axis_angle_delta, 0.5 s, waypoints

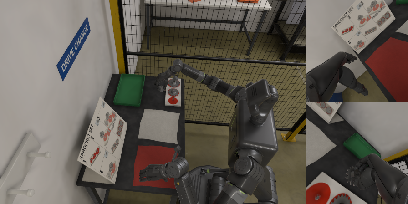R 560 -410 945, 0 0 -100, 96 26 0, 23, tips 15 26 124, 22 63 125, 4 66 126, -12 59 122, -28 61 110. L 430 301 1029, 0 0 -100, -100 0 0, 96, tips 15 12 123, 21 -106 124, 4 -106 125, -13 -107 122, -28 -104 102. Base. Camera 335 728 2073, 16 -65 -75, -97 -26 1

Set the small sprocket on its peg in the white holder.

right position: -9.7 3.7 -0.3; rotation: 0.02 0.00 1.00 16.0; gripper: 0.8; thumb: 0.2 2.5 -0.9; index: -0.1 -1.5 -0.5; middle: 0.1 -1.1 -0.5; little: 0.0 0.1 0.0
left position: 0.0 0.0 0.0; rotation: 0.27 -0.94 0.22 0.1
base: 0.0 0.1 0.0
